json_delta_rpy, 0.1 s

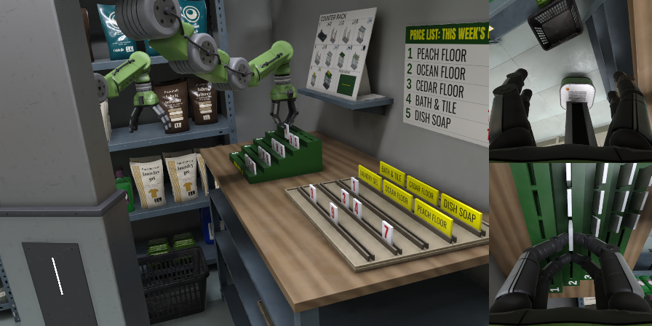R 626 -440 160, -1 0 -100, -43 90 1, 1, tips 19 -7 147, 18 9 146, -18 7 146, -18 -4 146. L 639 102 167, 0 0 -100, 0 -100 0, 126, tips 18 74 147, 18 -74 147, -18 -74 147, -18 74 147. Base. Camera -852 -596 503, 93 20 -31, 18 -98 -9

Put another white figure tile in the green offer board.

{"right": {"position": {"x": -0.2, "y": -0.2, "z": -0.6}, "grip": 0.00}}
